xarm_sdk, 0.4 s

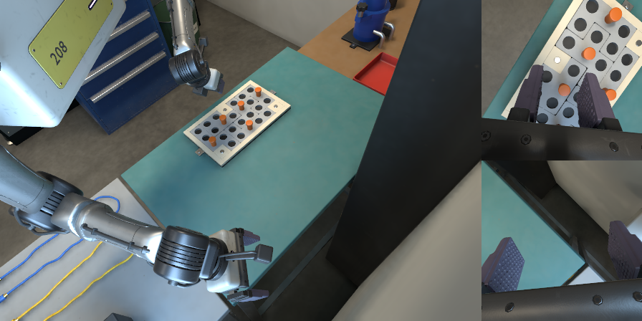R 346 -233 209, 55 15 -82, 26 -97 0, 94. L 152 307 161, 12 51 -85, 97 -24 0, 40. Base. Camera 420 -378 820, -18 52 -83, 98 14 -12
right.set_servo_cartesian([346.0, -232.8, 209.0, -179.7, -35.1, 15.0])
right.set_gripper_position(850)
left.set_servo_cartesian([151.6, 306.8, 160.9, -179.7, -31.8, 76.1])
left.set_gripper_position(359)
base.move(0.0, 0.0, 0.0)

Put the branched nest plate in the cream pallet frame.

finish()
